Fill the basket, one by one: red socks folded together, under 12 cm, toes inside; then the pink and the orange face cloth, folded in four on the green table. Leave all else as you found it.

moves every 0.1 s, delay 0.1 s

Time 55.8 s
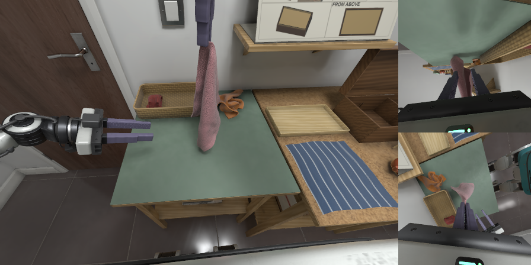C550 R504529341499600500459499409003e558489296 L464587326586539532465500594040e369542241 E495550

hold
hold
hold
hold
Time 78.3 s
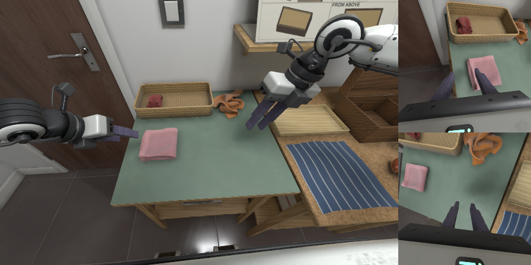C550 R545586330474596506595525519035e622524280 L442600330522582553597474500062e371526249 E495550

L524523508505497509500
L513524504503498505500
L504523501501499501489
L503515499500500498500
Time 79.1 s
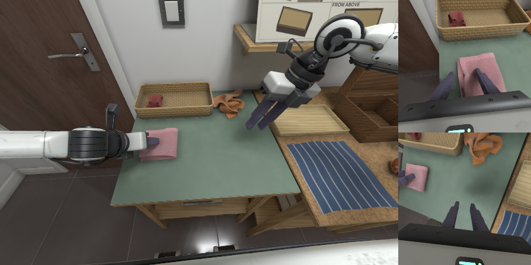C550 R544585330474596506595525519035e622522280 L452612334509579560599486504068e381531268 E495550

R501500501 L511505500499503495460
L511505501500503494462
L505504500500501495490
R498500500 L501505499499501496490
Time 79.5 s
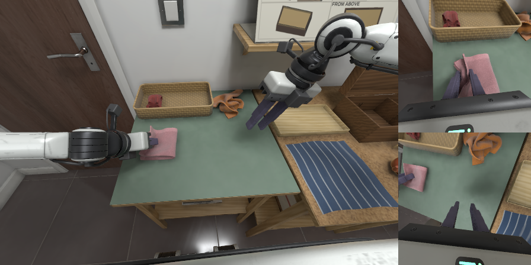C550 R545585330474596506595525519035e622522280 L457612334516578560598479500023e381532267 E495550

L503506499499501497490
L505505499499501497490
L507505499499502497490
R501501501 L507505500499502497490
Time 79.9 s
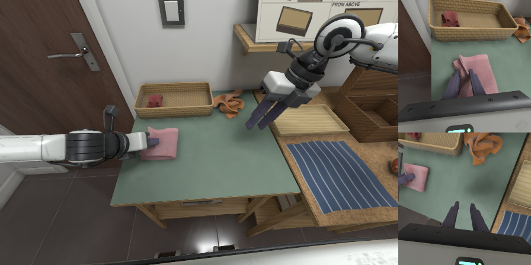C550 R544585330474596506595525519035e622522280 L457612334520577561597475500029e380533266 E495550

L501505500499500499492
L500505499499500500490
L500505499498500500490
L499505499498500501492
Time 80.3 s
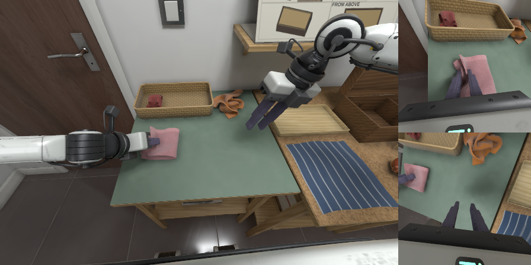C550 R545585330474596506595525519035e622522280 L459612334523576561596472498015e379533265 E495550

L499506499499500501494
L499506499499500500493
L498506499498500500494
L498506499498500501494
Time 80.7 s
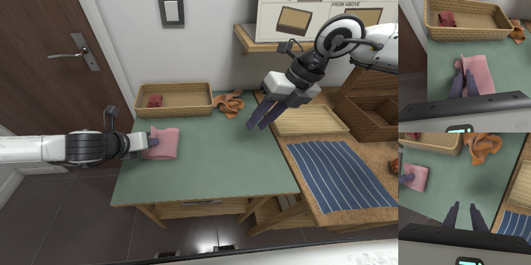C550 R545585330474596506595525519035e622522280 L459612334523576561596472499011e379533265 E495550

L498507500499500501494
hold
L498506499
hold
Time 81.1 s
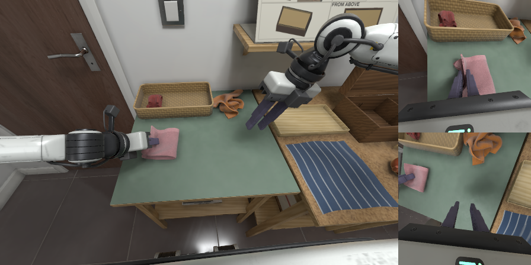C550 R545585330474596506595525519035e622523280 L459612334524576561596471498011e379533265 E495550

L499504500
L504489500
L511473500e507481508
L518464501
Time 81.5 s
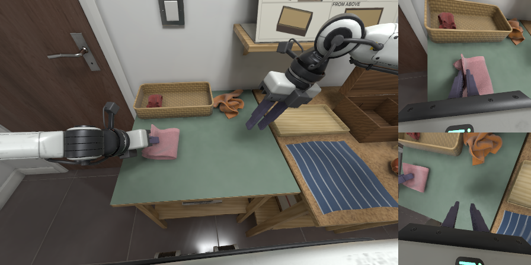C550 R545586330474596506595525519035e622523280 L461608334523577560596472499010e380532265 E495550

L520465501
L512479501
hold
hold
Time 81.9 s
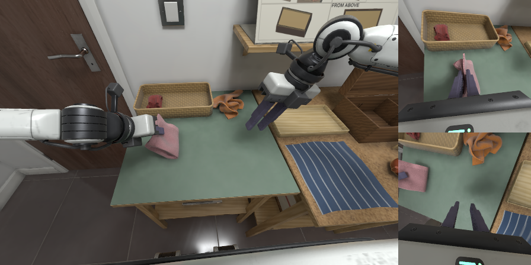C550 R545586330474596506595525519035e622523280 L467597334523577560596473499010e383525270 E495550

hold
hold
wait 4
L505486505
L510471510
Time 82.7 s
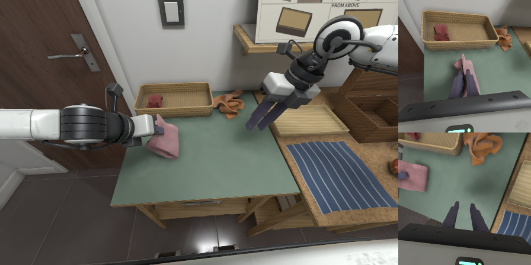C550 R545586330474596506595525519035e622523280 L467597334523577560596472499010e383525269 E495550

L515461516
L518457521500500501500e520472512
L522462530500500502500
L526471537500500503500
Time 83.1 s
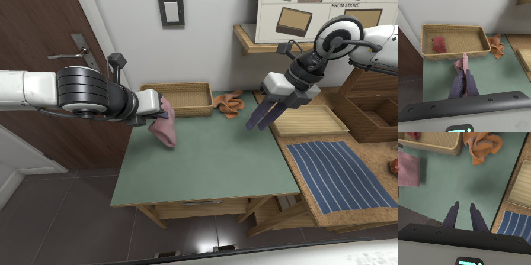C550 R545586330474596506595525519035e622523280 L473581341522577560596473499010e389515273 E495550

L529481543501500504500
R500500500 L530489546501500504500
L529494547501500505500
L528495547501500505500
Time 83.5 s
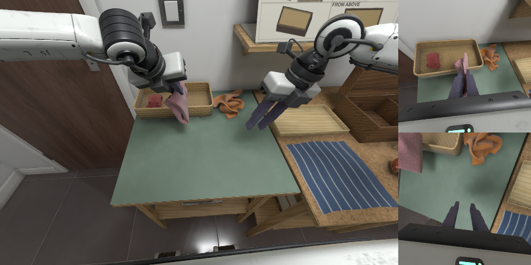C550 R545586330474596506595525519035e622522280 L485572359518579559598478499010e407510285 E495550

L525497549501500504500
L520502551502500503500
L512510552502500502500
L505518548
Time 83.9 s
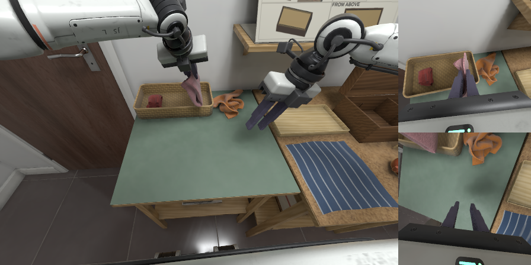C550 R545586330474596506595525519035e622522280 L496571381514580559599484499010e429513294 E495550

L499530532
L494540515
L489543505
L486540501500501500500
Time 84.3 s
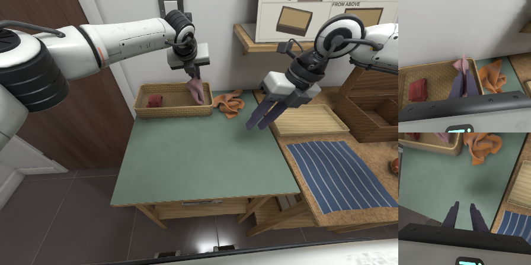C550 R545586330474596506595525519035e622522280 L498580395513579559599484499010e441524297 E495550

L481534499500501498500
L476528499501501497500
L475524499500501497500
L476521499500501497500
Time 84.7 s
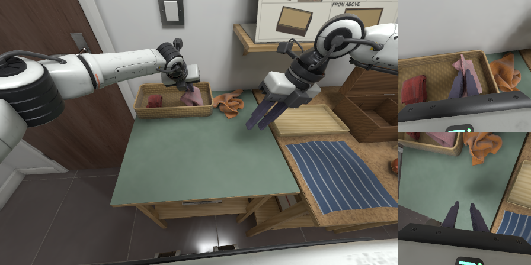C550 R545586330474596506595525519035e622522280 L489598395516578560598481498010e432531296 E495550

L480518499
L484515499500501500500
L491508500
hold
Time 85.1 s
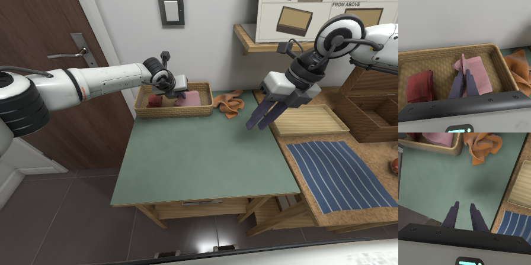C550 R545586330474596506595525519035e622522280 L480606395519578560598479497010e425536295 E495550

hold
hold
L495499499500500500520
L490499499500500500540
